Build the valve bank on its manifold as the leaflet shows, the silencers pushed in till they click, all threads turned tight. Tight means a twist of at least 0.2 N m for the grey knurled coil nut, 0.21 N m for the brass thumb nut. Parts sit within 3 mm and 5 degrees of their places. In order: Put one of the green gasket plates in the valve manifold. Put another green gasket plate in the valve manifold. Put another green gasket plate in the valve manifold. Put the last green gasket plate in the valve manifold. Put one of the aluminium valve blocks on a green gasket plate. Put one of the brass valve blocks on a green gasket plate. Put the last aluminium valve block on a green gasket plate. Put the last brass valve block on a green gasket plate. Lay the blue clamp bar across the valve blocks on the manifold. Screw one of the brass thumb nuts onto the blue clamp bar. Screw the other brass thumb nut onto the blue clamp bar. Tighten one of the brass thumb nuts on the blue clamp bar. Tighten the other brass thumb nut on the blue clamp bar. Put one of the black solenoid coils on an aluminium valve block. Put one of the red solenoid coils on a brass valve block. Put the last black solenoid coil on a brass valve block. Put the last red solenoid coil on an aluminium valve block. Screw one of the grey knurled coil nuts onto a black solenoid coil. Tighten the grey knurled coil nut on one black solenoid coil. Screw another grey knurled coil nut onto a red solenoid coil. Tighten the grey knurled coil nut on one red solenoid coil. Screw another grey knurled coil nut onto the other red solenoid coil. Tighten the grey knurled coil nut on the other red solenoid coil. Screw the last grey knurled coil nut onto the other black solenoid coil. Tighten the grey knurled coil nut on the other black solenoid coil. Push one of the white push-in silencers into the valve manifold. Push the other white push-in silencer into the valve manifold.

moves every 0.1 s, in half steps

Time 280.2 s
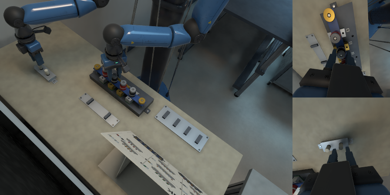C557 R399680404500600500422500563029e467616446 L488672384500600500587500550031e565616405

L500500502500384500500
L500500502500382500500
L502500500500382500500
L502500500500382500500
L500498500502382500500
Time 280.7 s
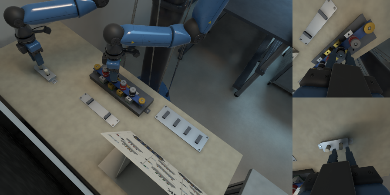C557 R399680404500600500422500563029e467616446 L488672385500600500492500600031e565616406

L500498500502382500500
L500500500500382500500
L500500500500384500500
L500500500500384500500
L500500500500382500500
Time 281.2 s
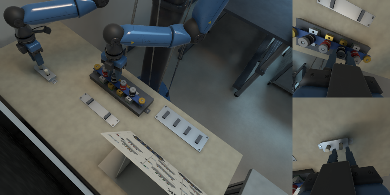C557 R399680404500600500422500563029e467616446 L488672385500600500407500536031e565616405

L500500500500382500500
L500498500500382500500
L500498500500384500500
L500500500500384500500
L500500500500382500500
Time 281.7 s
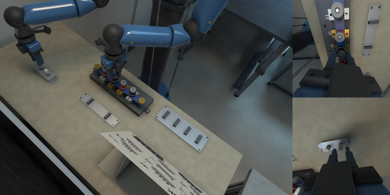C557 R399680404500600500422500563029e467616446 L488672385501600500427500432031e565616405

L500498500500382502483
L500498500500382502500
L500500500500400500500
L500500500500484500500
L500500500500570500500
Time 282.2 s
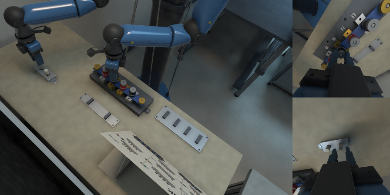C557 R399680404500600500422500563029e467616446 L488672384500600500478500403024e565616405

L502500500500610500500
L502500500500618500500
L500500500500618500500
L500500500500616500500
L500500500500618500500
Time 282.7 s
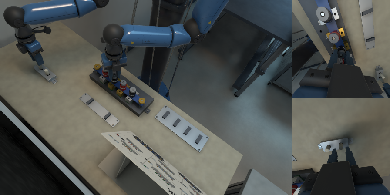C557 R399680404500600500422500563029e467616446 L488672385500600500406500466024e565616405

L500500500500618500500
L500500500500618500500
L500500500500618500500
L500500500500616500500
L498500500500618502500
